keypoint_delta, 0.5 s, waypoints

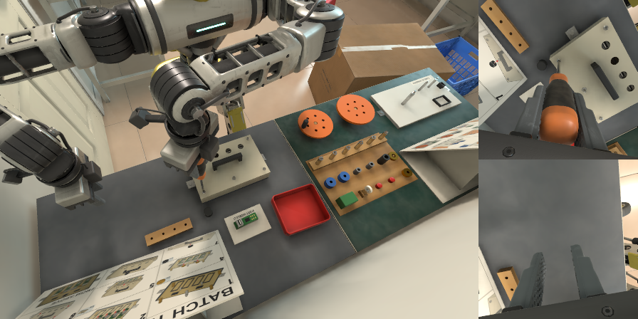R -308 538 191, 0 100 0, -40 0 92, 30. L -65 442 223, 0 100 0, 43 0 90, 29. Base. Camera 1451, 4 88 48, 100 -5 0

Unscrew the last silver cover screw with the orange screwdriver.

R500500500 L498502498500500455500500545 B500500500
